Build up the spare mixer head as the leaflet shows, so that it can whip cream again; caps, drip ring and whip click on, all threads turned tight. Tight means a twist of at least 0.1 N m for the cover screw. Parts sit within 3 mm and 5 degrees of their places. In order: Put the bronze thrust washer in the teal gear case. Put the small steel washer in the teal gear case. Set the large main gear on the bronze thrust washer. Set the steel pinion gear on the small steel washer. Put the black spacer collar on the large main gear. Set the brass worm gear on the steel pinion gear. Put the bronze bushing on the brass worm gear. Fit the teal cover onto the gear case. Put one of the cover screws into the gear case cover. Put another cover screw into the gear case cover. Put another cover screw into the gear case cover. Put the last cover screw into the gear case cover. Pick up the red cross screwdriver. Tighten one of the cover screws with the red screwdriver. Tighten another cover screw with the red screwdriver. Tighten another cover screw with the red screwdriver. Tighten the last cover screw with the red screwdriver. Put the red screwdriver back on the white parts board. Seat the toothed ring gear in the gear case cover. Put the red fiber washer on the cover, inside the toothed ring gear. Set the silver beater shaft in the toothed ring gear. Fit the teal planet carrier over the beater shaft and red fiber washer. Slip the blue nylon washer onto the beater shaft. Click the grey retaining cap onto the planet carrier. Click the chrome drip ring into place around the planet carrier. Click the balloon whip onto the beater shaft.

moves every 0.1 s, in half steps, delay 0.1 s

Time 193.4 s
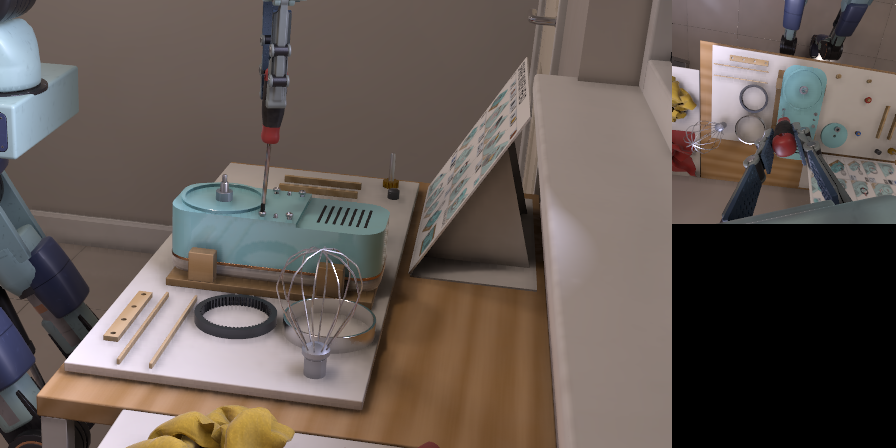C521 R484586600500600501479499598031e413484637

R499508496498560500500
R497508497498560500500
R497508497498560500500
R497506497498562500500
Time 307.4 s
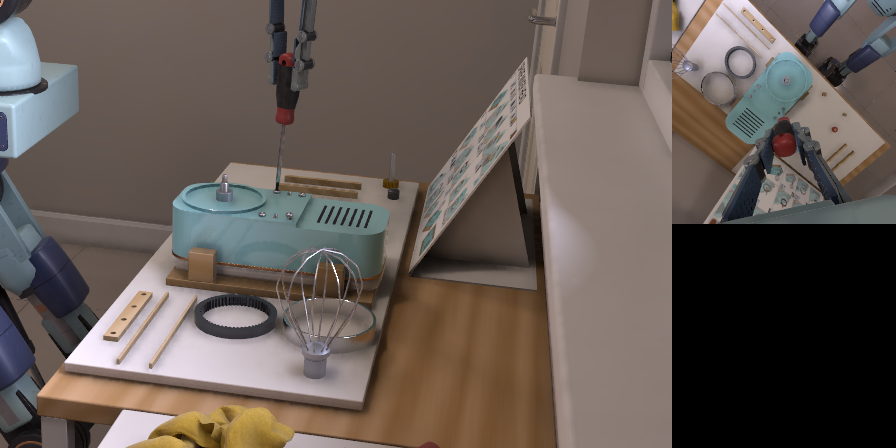C521 R488586626500600500427499568031e410482643

R503508495498546500500
R501508496498546500500
R501508496498548500500
R501508496498548500500
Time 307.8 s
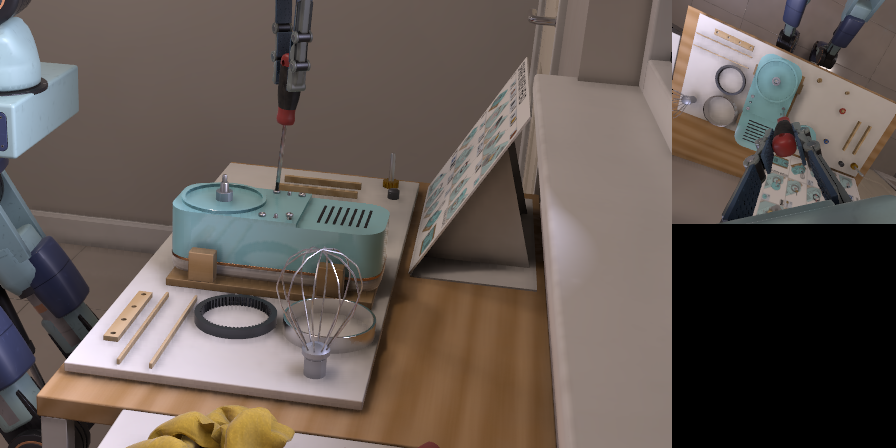C521 R488587625499600501454499589031e411483644

R499508494498546500500
R499508494498546500500
R499508494498548500500
R499508496498548500500
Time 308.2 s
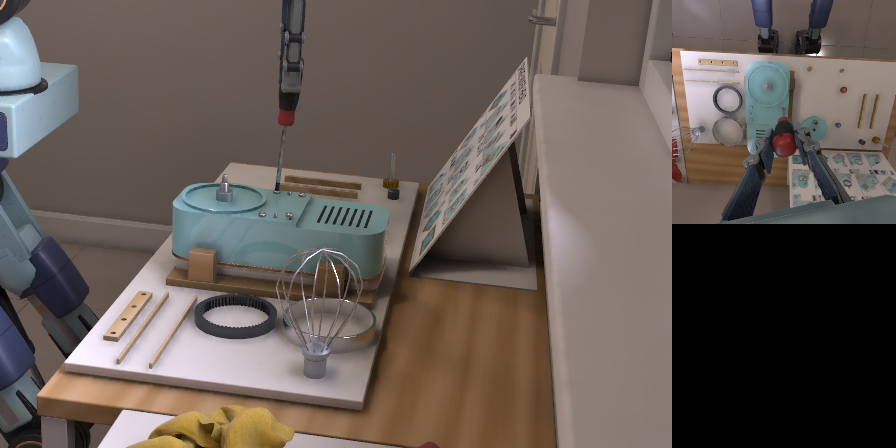C521 R488587625500600501488499599031e411483644

R499508496498548500500
R499508496498546500500
R499508494498546500500
R497506495498546500500
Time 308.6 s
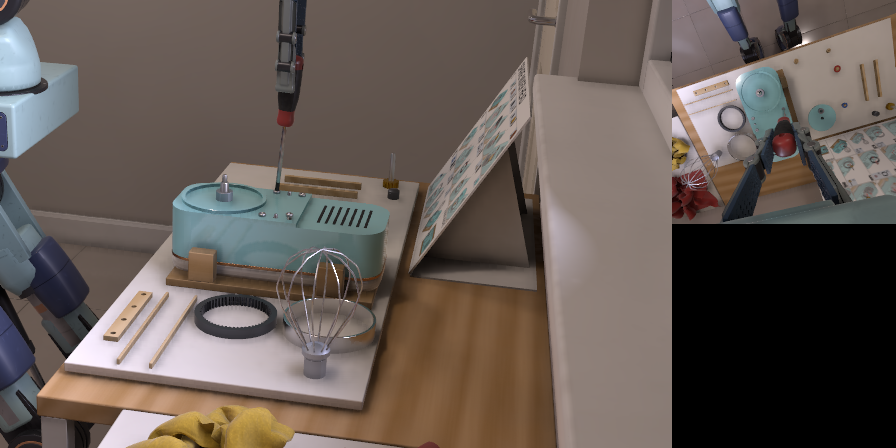C521 R488587624500600501523499597031e412483645

R497508497498548500500
R497508497498548500500
R497508497498546500500
R497506497498548500500
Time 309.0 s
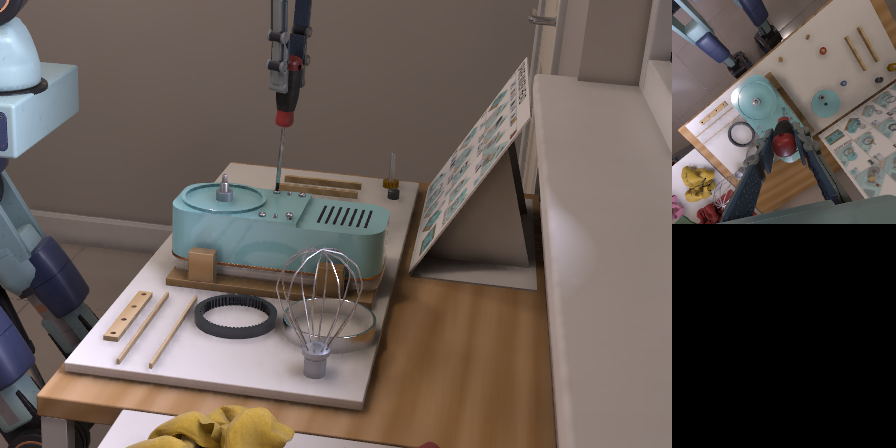C521 R487587623500600501555499584031e411483646

R497506497498548500500
R495508497498546500500
R495508497498546500500
R496508499498546500500
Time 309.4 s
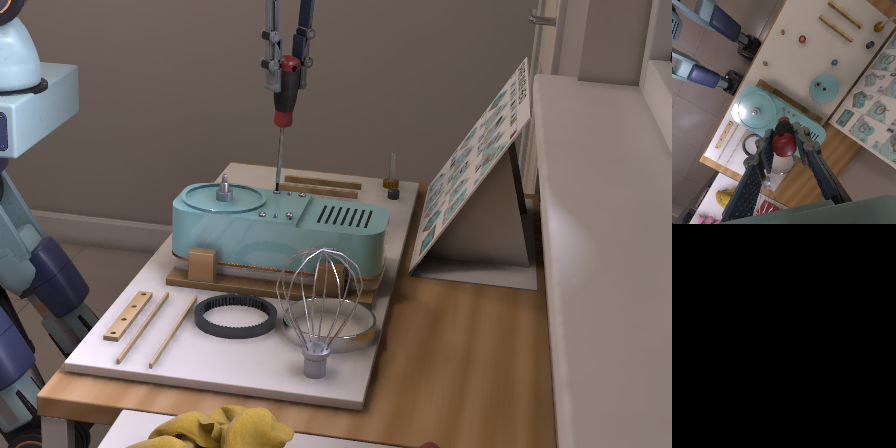C521 R487587623500600501580499560031e411483647

R498506498498548502500
R496506499498548502500
R496508499498546500500
R494508499498546500500
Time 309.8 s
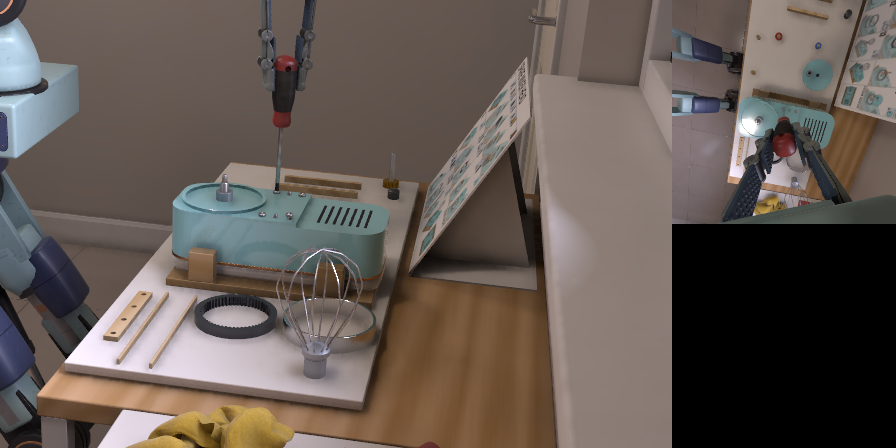C521 R486587622500600501596500528031e411483648

R496508501498548502500
R496506501498548502500
R496508501498546500500
R496508501498546500500
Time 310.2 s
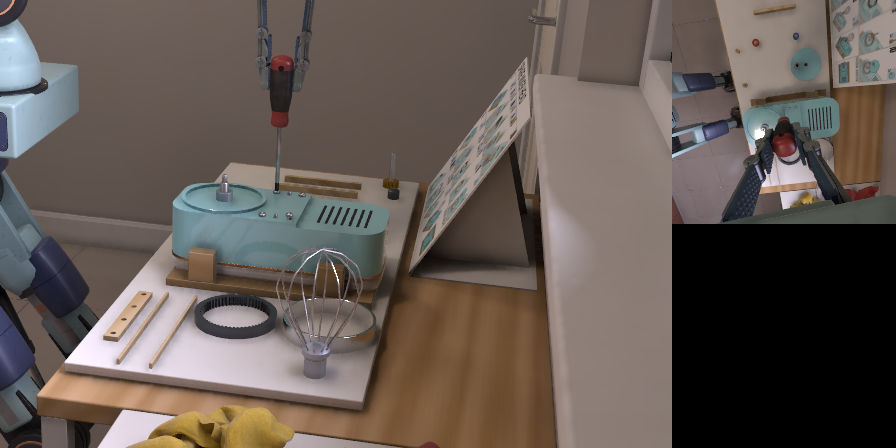C521 R485587623500600500600500494031e410482649

R496508501498548500500
R496508501498548500500
R496508501500546500500
R498508500498546500500
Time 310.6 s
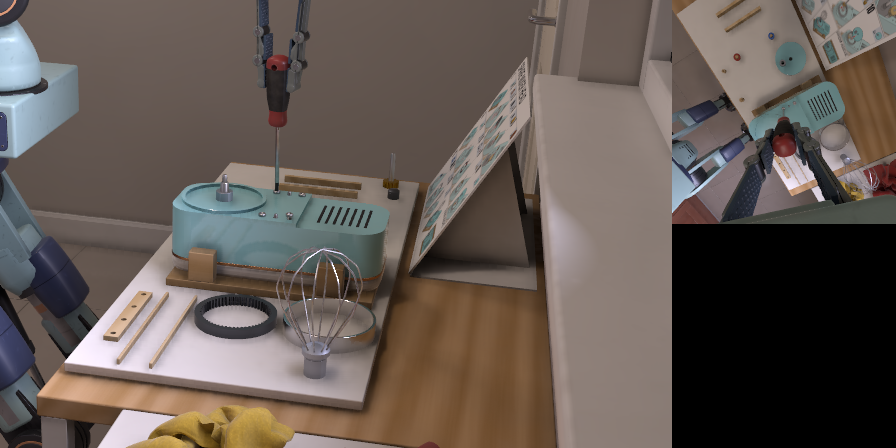C521 R484587623500600500591500460031e410482650

R498508502498548500500
R497508503498548500500
R497508503498546500500
R498506502498546500500
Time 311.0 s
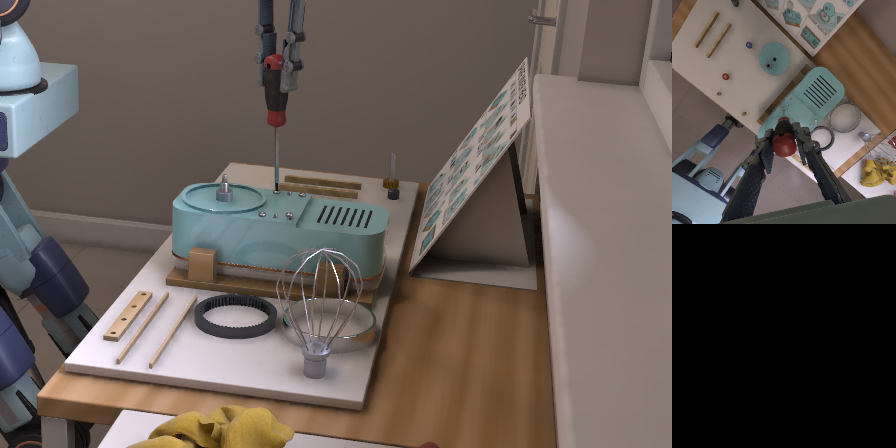C521 R484587624500600500572500431031e410482651

R498506502498546500500
R498508502500548500500
R498508502500548500500
R501506504498546500500
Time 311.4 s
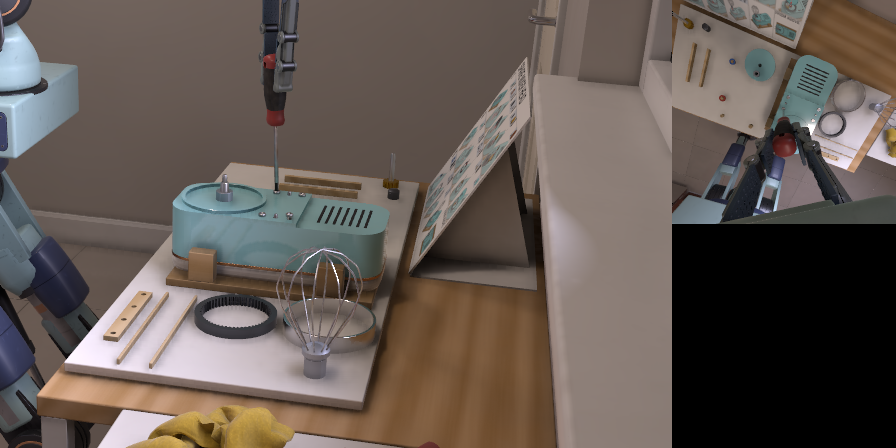C521 R483587624500600501544501410031e409482652

R501506504498546500500
R500508502498548500500
R500508502500544500500
R500506502498528500500
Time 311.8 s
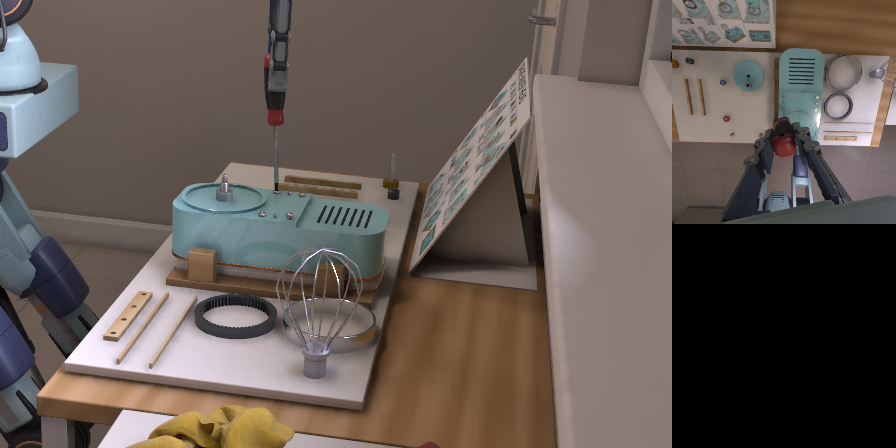C521 R483587625499600501511501401031e410483654

hold
hold
hold
R500496498500500498500
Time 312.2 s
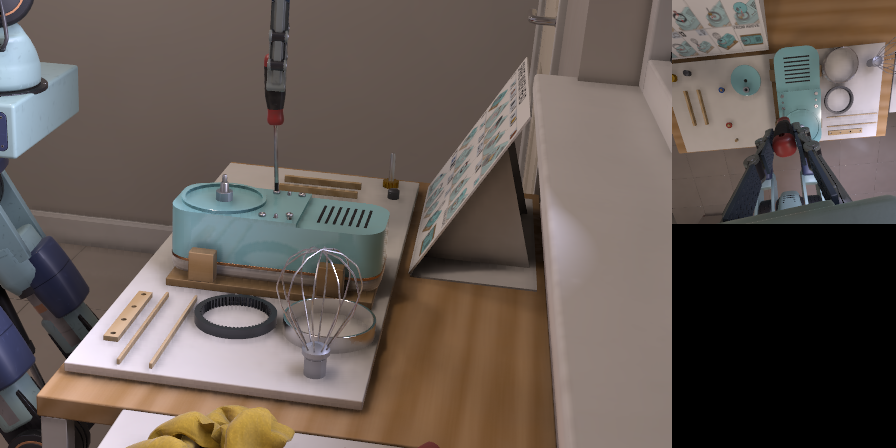C521 R483587625499600500503500400031e410483654

R498486498500492498500
R500486498500456498500
R502494502500418500500
R504500499500400500500
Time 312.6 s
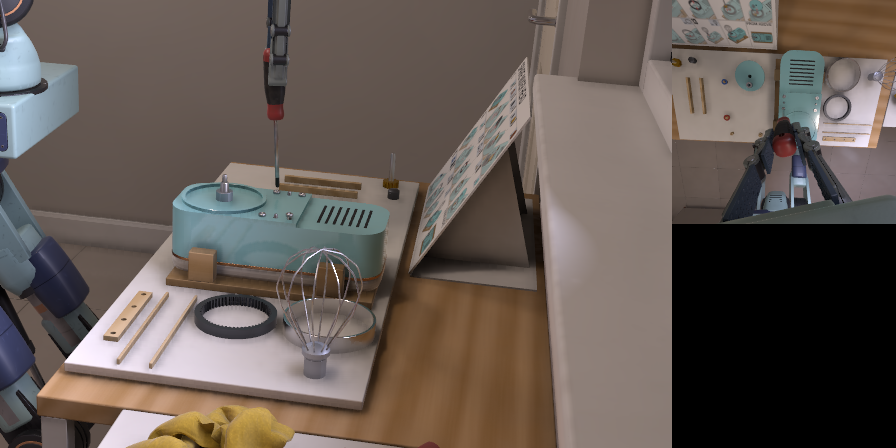C521 R483585625501600500525500403031e408482653

R504500499502396500500
R504500499502396500500
R504500499500396500500
R504500499500396500500
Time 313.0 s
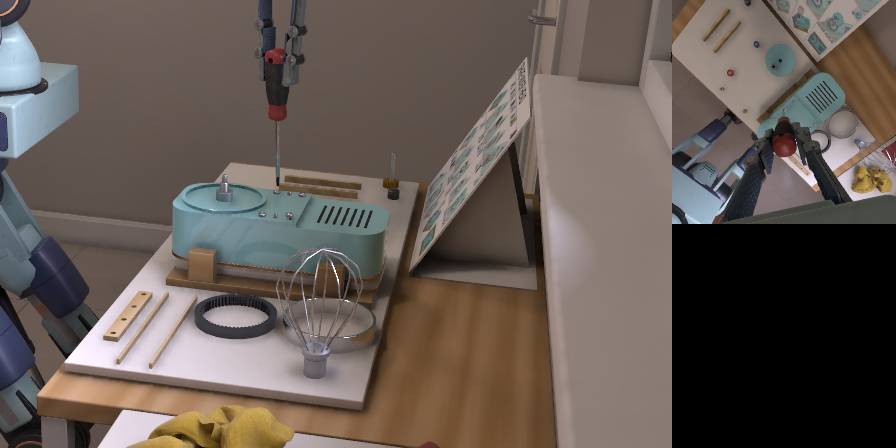C521 R484585625500600500586500450031e408482650

R504498499500396500500
R504500499500394500500
R502500500502396500500
R502500500502396500500
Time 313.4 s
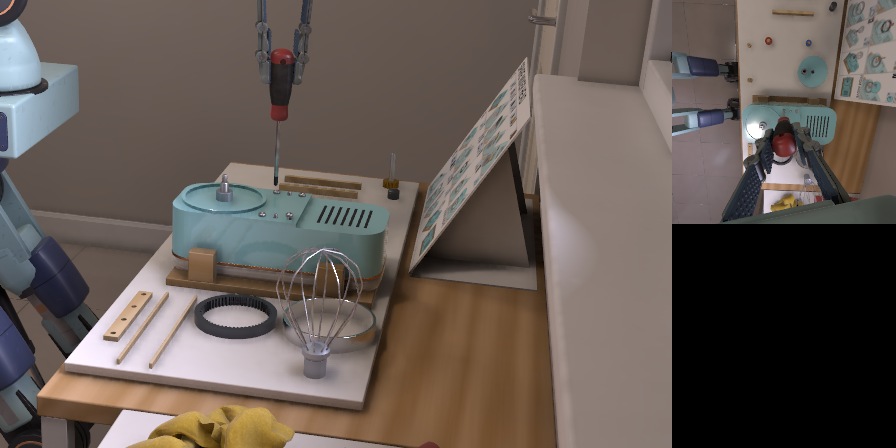C521 R485585625500600500596500526031e408482648

R504500499500396500500
R504500501500396500500
R504500501500396500500
R504500499500394500500
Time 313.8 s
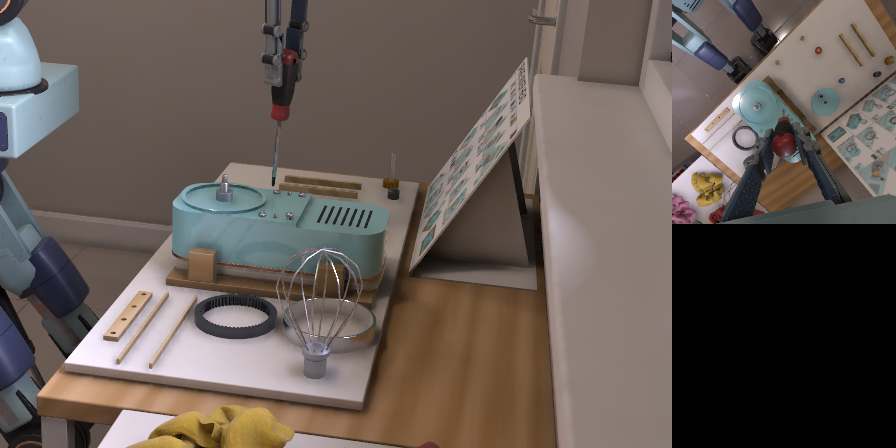C521 R486585625500600500549500587031e408482646

R504500499500402500500
R502500500502442500500
R500500500500480500500
R500500500500496500500
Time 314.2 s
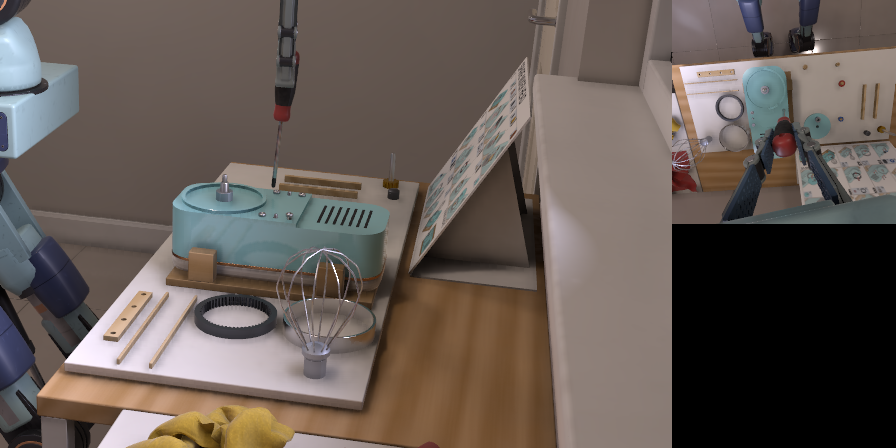C521 R486585625500600500495500600031e409482644

hold
hold
hold
R506506501
R510512500
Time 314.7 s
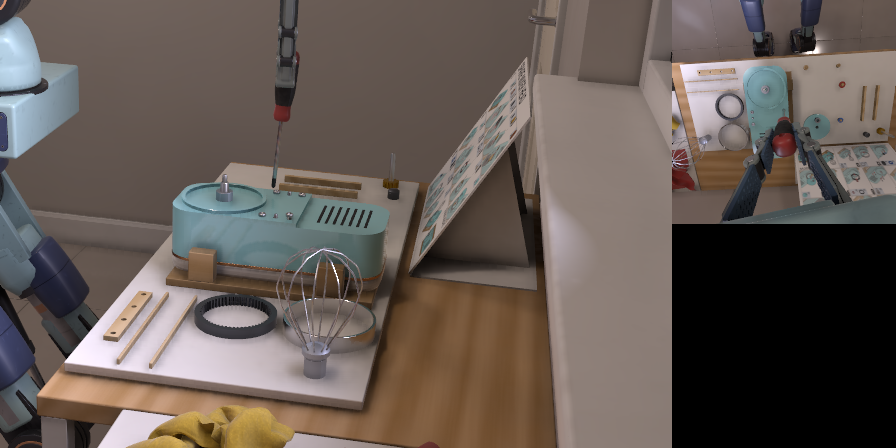C521 R487585625500600500494500600031e409482644

R508516500
R502516502500504500500
R500514500500520500500
R500512498500536500500
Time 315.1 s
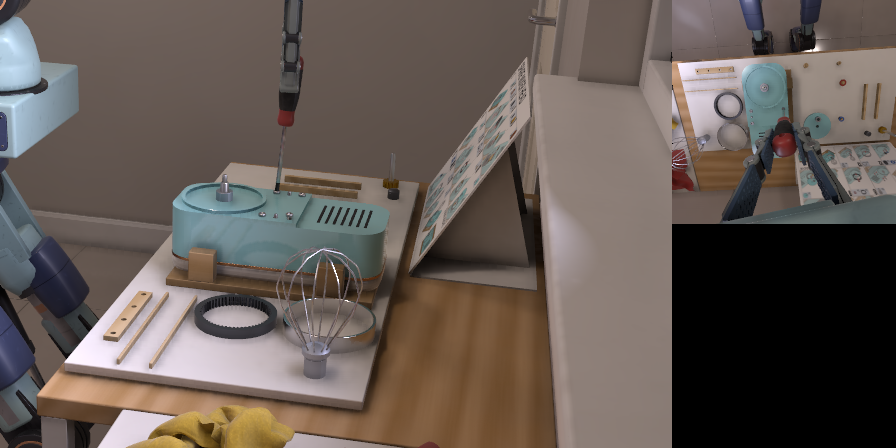C521 R488587625500600500496500600031e411483644

R499510496500546500500
R497508497500548500500
R497508497500548500500
R497508497500546500500
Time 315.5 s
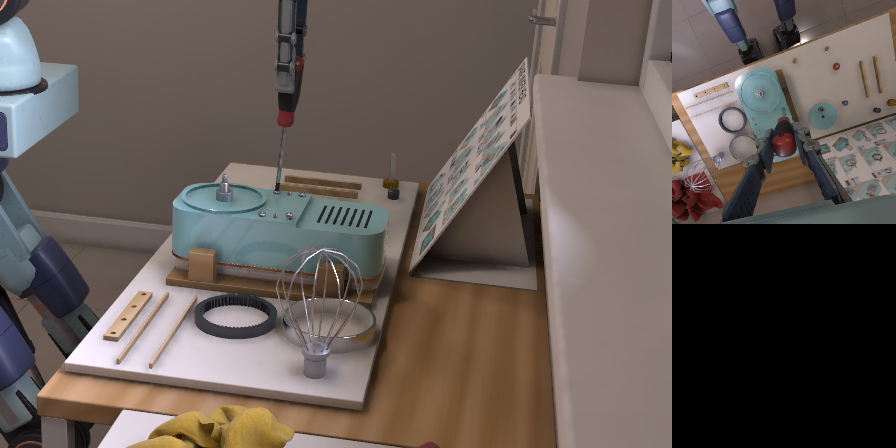C521 R488587624500600500526500597031e411483645

R497508497500546500500
R496508499500546500500
R496508499500548500500
R496508499498548500500
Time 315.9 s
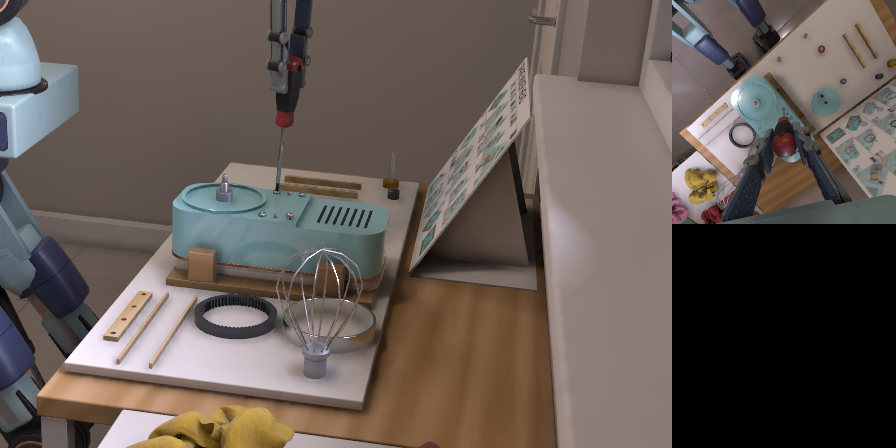C521 R487587623500600501558499582031e411483646

R496508499500548500500
R496508499500546500500
R496508499500546500500
R496508501500546500500
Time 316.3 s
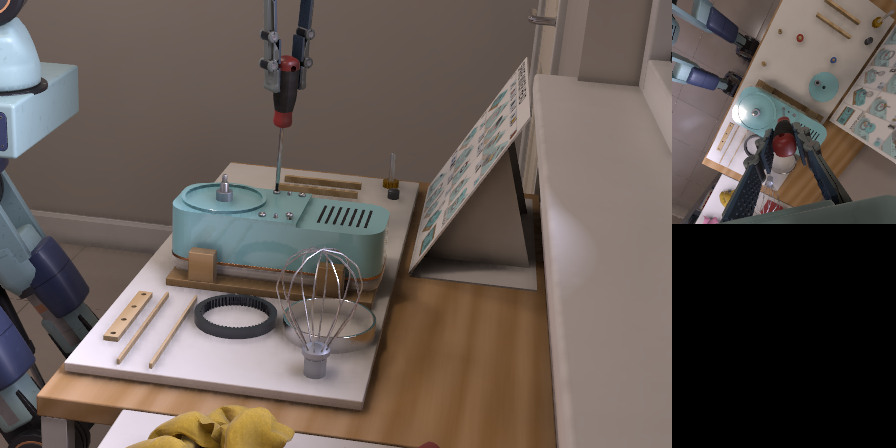C521 R487587623500600500582499557031e411482646

R496508501500548500500
R496508501500548500500
R496508501500548500500
R496508501500546500500
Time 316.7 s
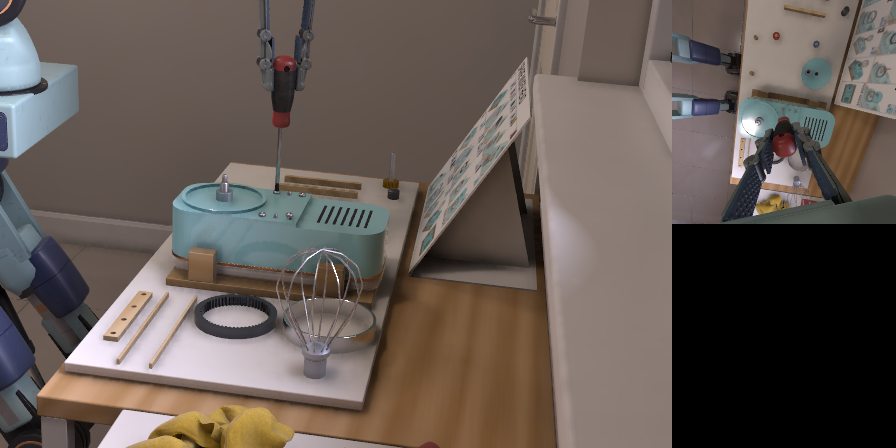C521 R486587623500600500597500525031e410482647

R496508501500536500500
R502500500500488500500
hold
hold
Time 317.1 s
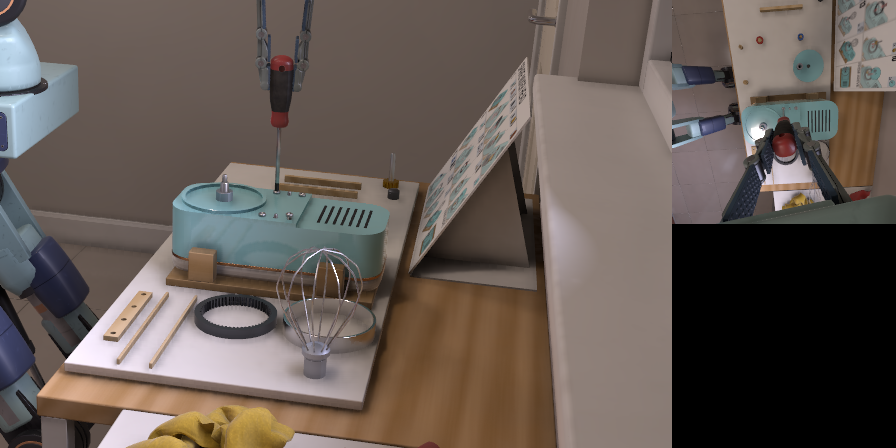C521 R485587623500600500599500510031e410482648

hold
hold
R500494500500498500500
R500486500500496500500
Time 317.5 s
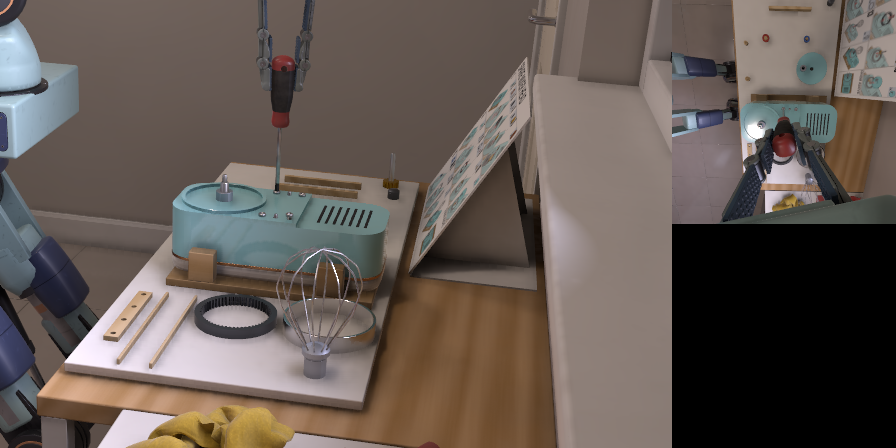C521 R486587623500600500599500514031e410482648

R500478500
R500474500500496500500
R502480498500484500500
R501488496500468500500
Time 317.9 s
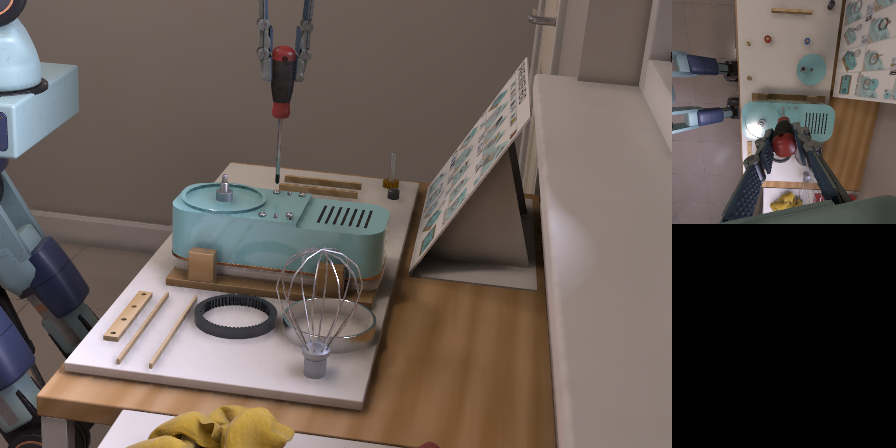C521 R486583623500600500599500517031e408482647

R502496489500450500500
R503500485502434500500
R503502485502424500500
R503502485500422500500
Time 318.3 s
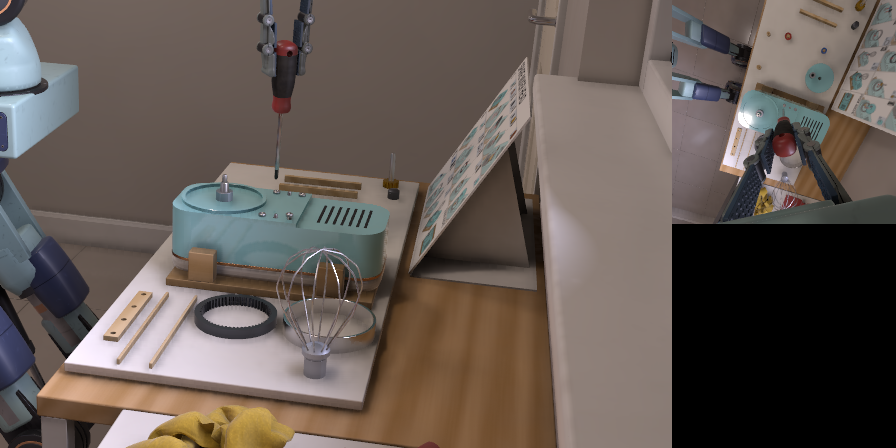C521 R486581621500600500586499551031e408482646

R503502485500422500500
R503502485500422500500
R503502485500422500500
R503500485500422500500
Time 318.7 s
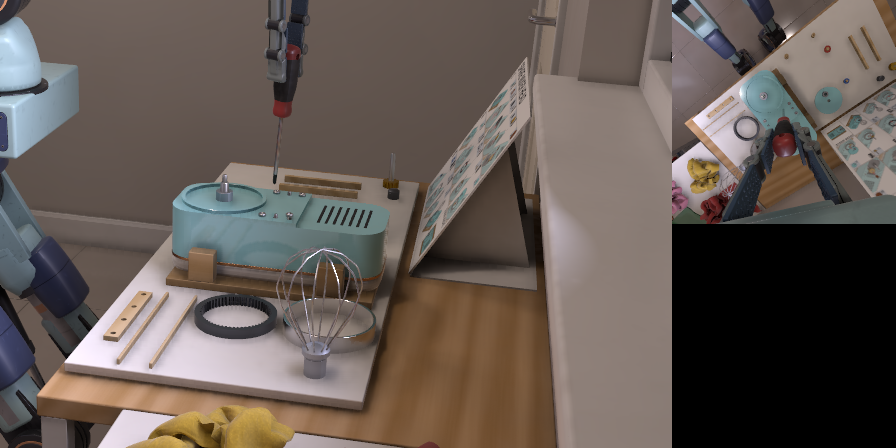C521 R487582617500600500543500590031e410482644

R503500485500422500500
R503502485500422500500
R503504485500422500500
R503502485502420500500
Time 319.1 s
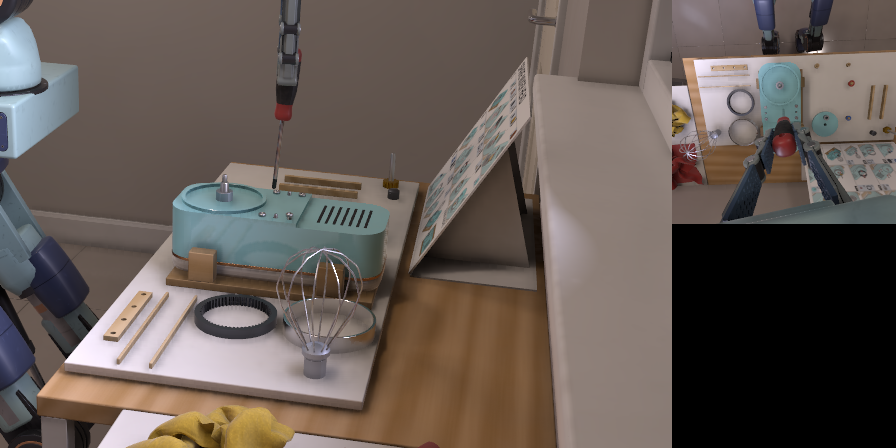C521 R487582614500600500484500599031e411483641

R503502485502422500500
R503502485500422498500
R503500485500422498500
R503500485500422500500
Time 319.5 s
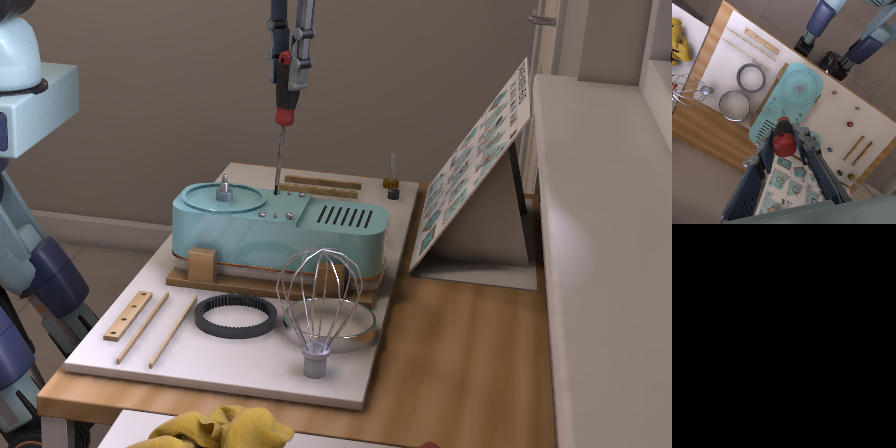C521 R488583611500600500431500573031e412483639

R504502483500422500500
R504504481500422500500e506504492
R502502483502422498500e505502493
R503500487502422498500
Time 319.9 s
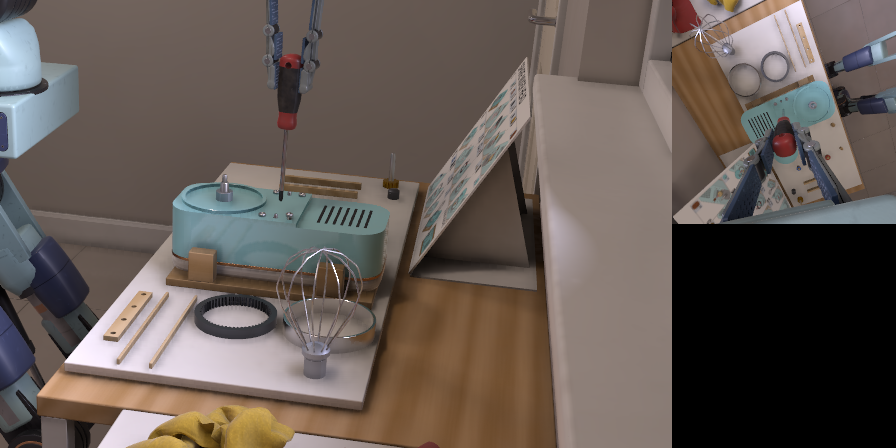C521 R489583607500600500402500521031e413484636

R501500485500422500500
R501502485500422500500
R503502487500424498500
R503502487500430498500
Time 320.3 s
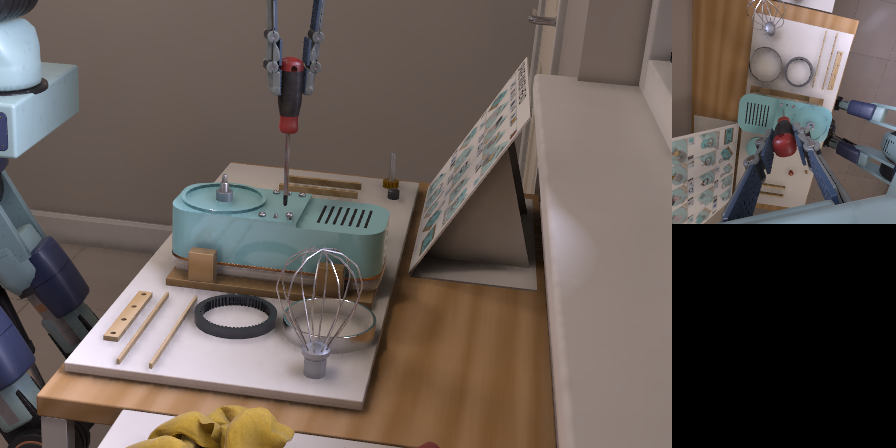C521 R489583604500600500407500463031e414484633

R502500491500446500500
R501500494500462500500
R499500496500480500500
R500500498
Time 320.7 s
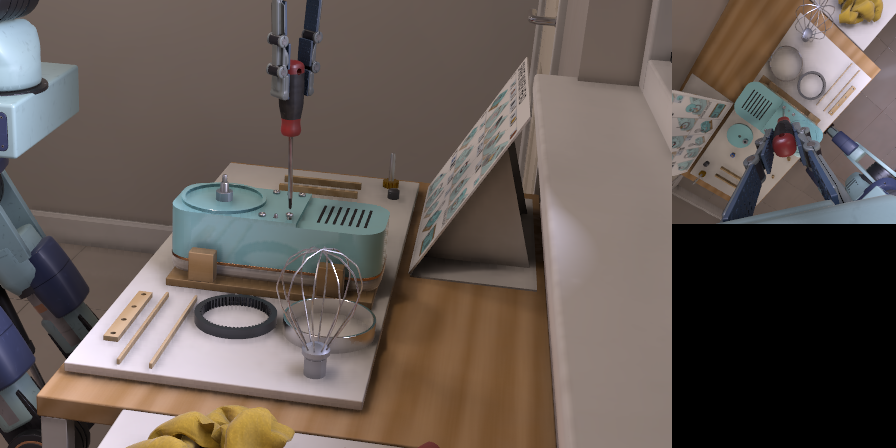C521 R490584602500600500431500428031e414485631

hold
hold
hold
R500506498
R500514498
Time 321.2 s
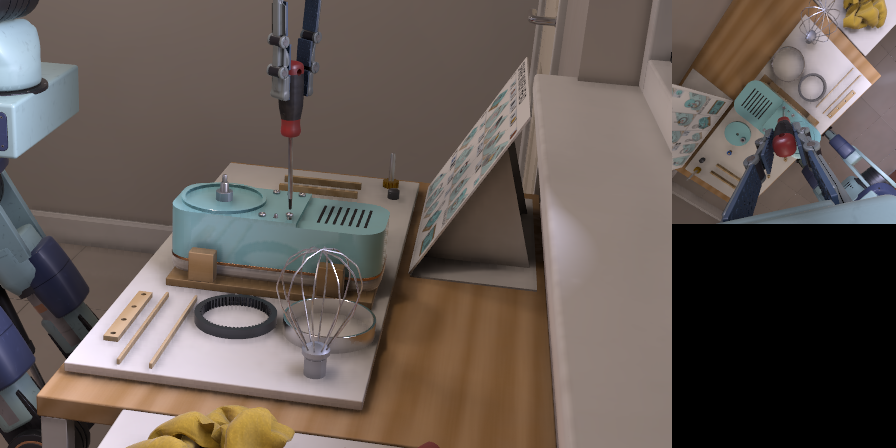C521 R490584601500600500433500426031e414485631

R500518498
R500516500500504500500
R502514500502520500500
R504512501500536500500
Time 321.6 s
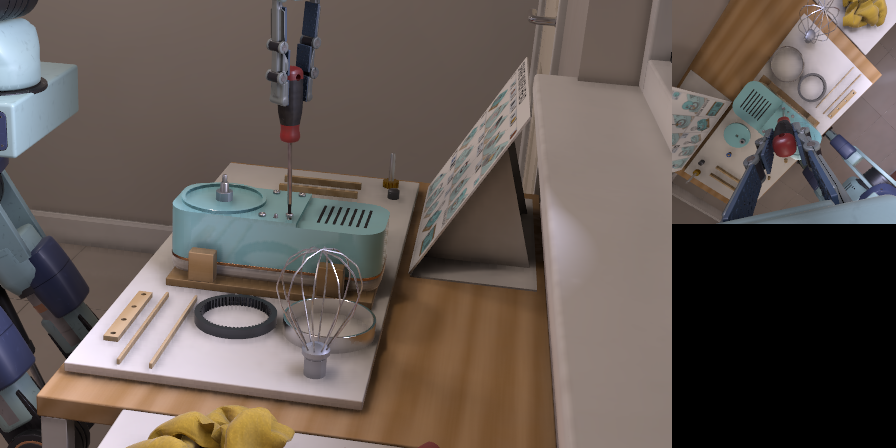C521 R490585601500600499431500428031e415485631

R505510503500546500500
R504508501500548500500
R506508501500548500500
R506508501500548500500
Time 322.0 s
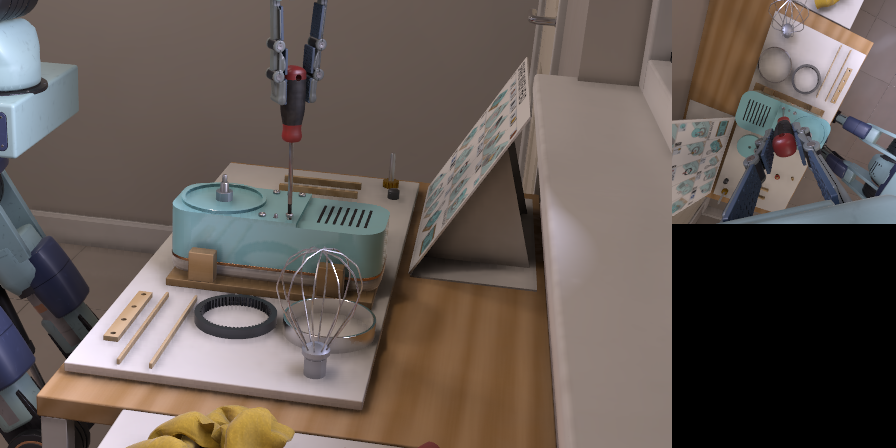C521 R491585601500600500411500455031e415485632

R504508501500548498500
R504508499500548498500
R506508499500548498500
R506508499500548500500
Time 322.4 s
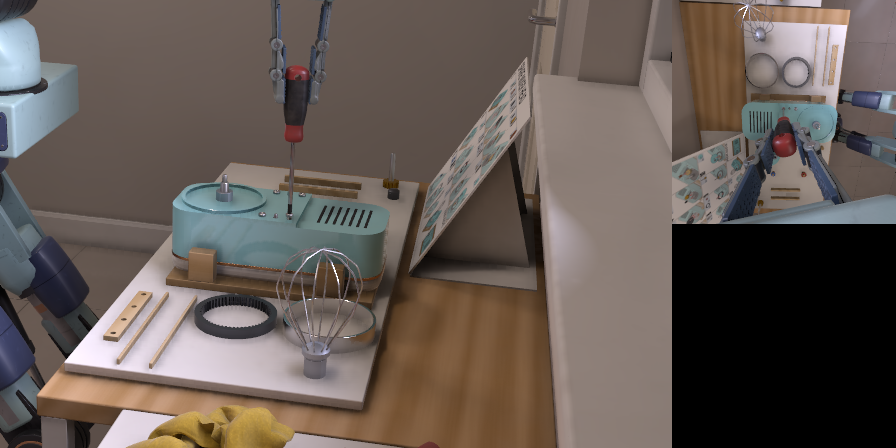C521 R492585602500600500401500489031e417486633

R505508497500548500500
R503508497500548498500
R503508497498548498500
R503508497498546500500
